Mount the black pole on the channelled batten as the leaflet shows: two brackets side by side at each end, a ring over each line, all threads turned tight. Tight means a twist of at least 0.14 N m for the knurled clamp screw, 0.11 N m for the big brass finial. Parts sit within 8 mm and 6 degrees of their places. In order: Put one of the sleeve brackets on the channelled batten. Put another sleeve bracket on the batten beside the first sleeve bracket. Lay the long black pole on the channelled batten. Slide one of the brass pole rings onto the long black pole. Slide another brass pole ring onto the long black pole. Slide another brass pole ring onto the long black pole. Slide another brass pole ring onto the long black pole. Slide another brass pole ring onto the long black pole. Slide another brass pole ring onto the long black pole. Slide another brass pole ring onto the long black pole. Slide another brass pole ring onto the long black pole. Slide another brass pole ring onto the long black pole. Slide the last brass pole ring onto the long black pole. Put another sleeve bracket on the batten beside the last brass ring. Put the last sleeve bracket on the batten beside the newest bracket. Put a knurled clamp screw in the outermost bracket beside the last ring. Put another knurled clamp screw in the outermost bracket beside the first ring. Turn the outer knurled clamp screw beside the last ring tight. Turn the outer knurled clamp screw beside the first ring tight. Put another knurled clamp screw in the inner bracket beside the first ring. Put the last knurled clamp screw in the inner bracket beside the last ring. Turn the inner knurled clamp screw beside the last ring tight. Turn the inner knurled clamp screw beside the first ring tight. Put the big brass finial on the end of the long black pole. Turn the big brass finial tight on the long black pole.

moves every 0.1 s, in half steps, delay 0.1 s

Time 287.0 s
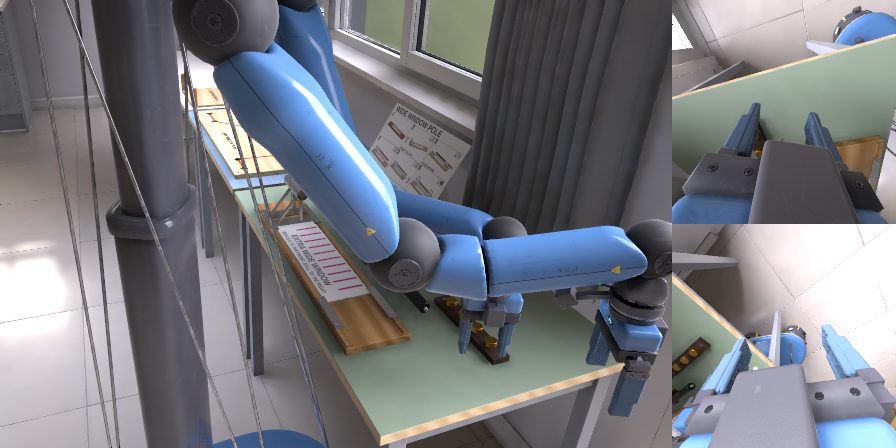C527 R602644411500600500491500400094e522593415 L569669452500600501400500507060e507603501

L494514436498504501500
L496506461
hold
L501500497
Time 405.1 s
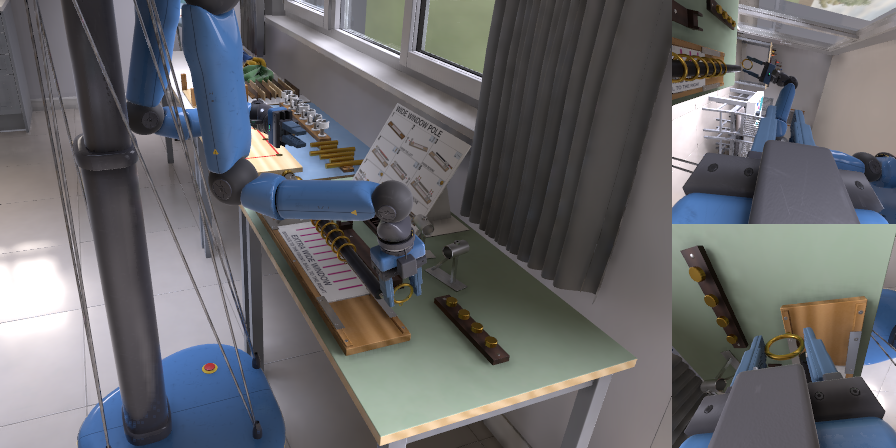C527 R534667492519597512410522463050e447611513 L480618595557500418500400500021e382608598

R483518500496500501500
hold
hold
R493500516
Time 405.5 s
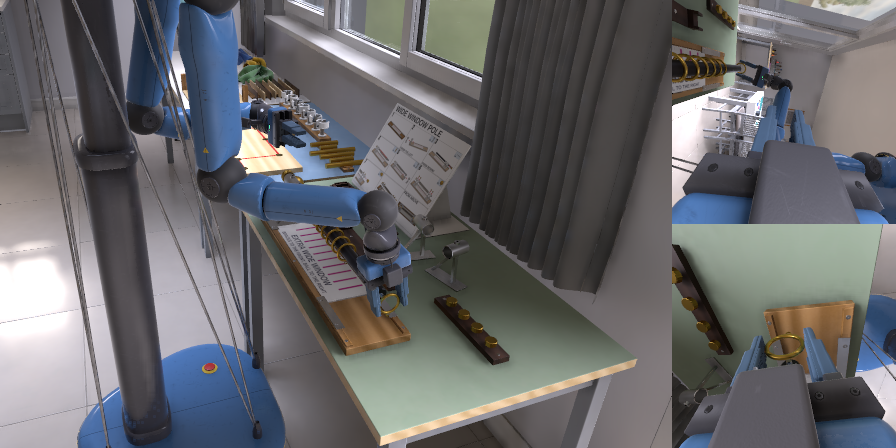C527 R531670492518598510410521462050e445611513 L480619595557500418500400500021e382608598

R486500531499500498500
R482500541
R479498547
R475498557
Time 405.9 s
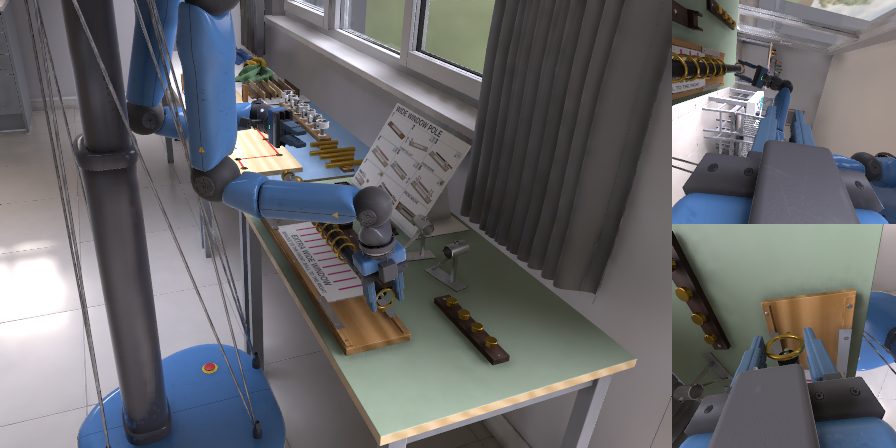C527 R527670499519598509410521462050e439611515 L480619595557500418500400500021e382608598

R471498569
R467498586
R460498597
R460496597
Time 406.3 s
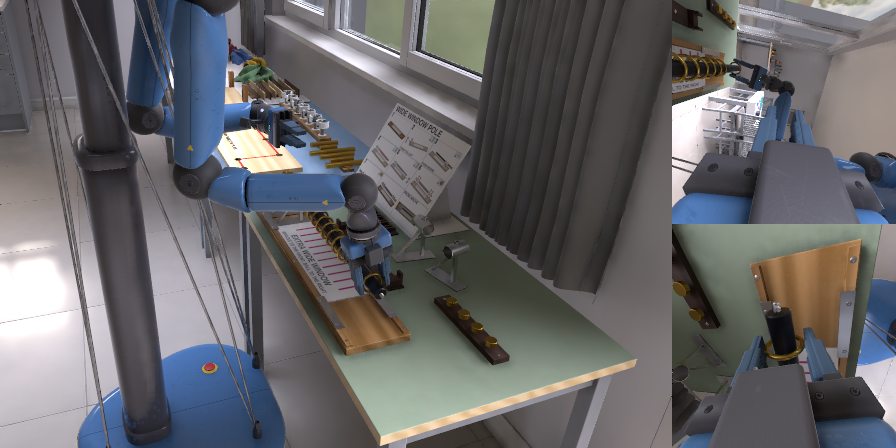C527 R521670515519598509410521462050e428610514 L480619595557500418500400500021e382608598

R464496589
R472498567
R482500543
R493500522
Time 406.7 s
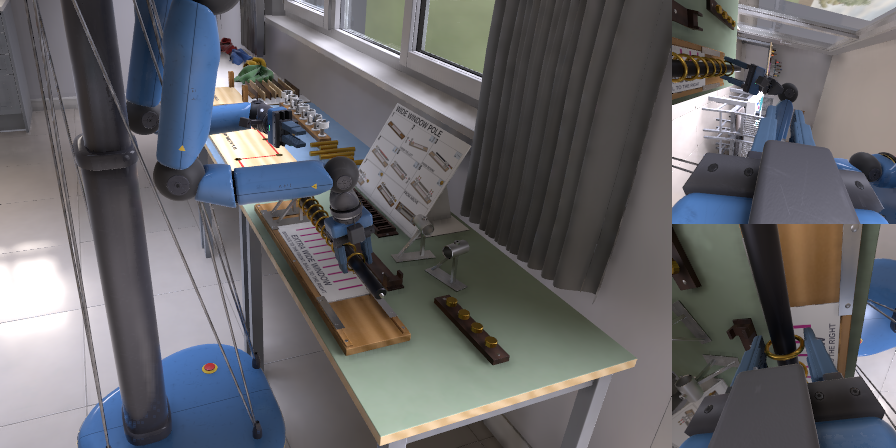C527 R513669532519598509410521462050e424609509 L480619595557500418500400500021e382608598

hold
hold
R500498500
hold
R500502500
